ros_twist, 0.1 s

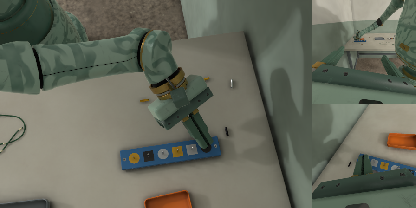R 440 -639 40, 31 -77 -56, -93 -38 0, 4. L 358 108 234, -7 -99 -8, -96 9 -26, 110. Camera 325 -744 658, 7 31 -95, 96 -27 -2

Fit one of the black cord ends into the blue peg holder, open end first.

right_twist: {linear: {x: 0.002, y: -0.002, z: -0.024}, angular: {x: 0.00, y: 0.00, z: 0.00}}
right_gripper: {position: 0.000}
left_twist: {linear: {x: 0.000, y: 0.000, z: 0.000}, angular: {x: 0.00, y: 0.00, z: 0.00}}
left_gripper: {position: 0.110}
